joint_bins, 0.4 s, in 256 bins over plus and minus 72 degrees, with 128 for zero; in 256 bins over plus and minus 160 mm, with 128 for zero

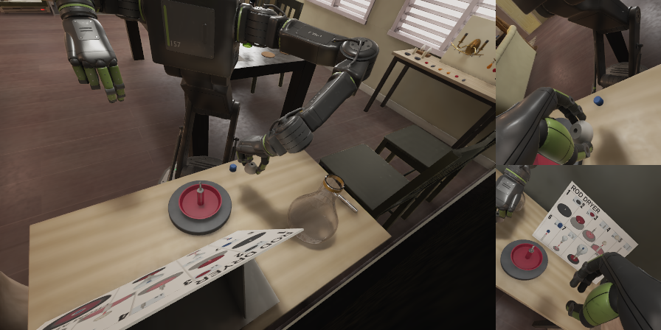R joints 103 40 -82 114 -95 71 -144, 445 -54 1088, 0 -1 -100, 74 67 -1, 19, tips 15 30 124, 24 64 125, 6 64 125, -10 40 66, -21 39 59. L joints 97 61 -115 95 -50 78 76, 381 279 887, -1 1 -100, 59 80 0, 32, tips 15 -21 124, 24 -67 126, 6 -69 125, -10 -43 56, -22 -41 51. Torso joints 406. Base. Camera 869 276 1379, -70 -1 -71, -15 98 13

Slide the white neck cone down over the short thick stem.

128 128 128 128 128 128 128 53 128 128 128 128 128 128 128 128 128 128 128 128 128 128 128 128 104 133 112 136 122 143 45 128 128 128 128 128 128 128 128 128 128 128 128 128 128 128 128 128 128 128
